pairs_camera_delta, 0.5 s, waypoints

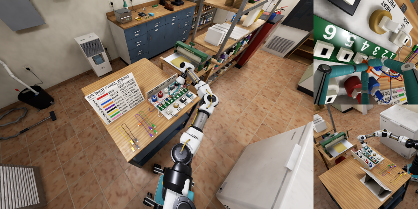R 139 -88 1055, -46 77 44, -60 9 -79, 5, tips 0 -2 196, 13 4 199, -11 4 199. Base. Head -71 56. Camera 901, 0 -55 -83

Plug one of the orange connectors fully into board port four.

position x=-1 y=+3 z=+3 rotation rx=-0.6 ry=-0.8 rz=+0.5 grip=-2 thumb thumb_x=+0 thumb_y=+9 thumb_z=-4 index index_x=-19 index_y=-8 index_z=-8 middle middle_x=+19 middle_y=-9 middle_z=-8 | base forward=+0 left=+0 turn_left=+0.0
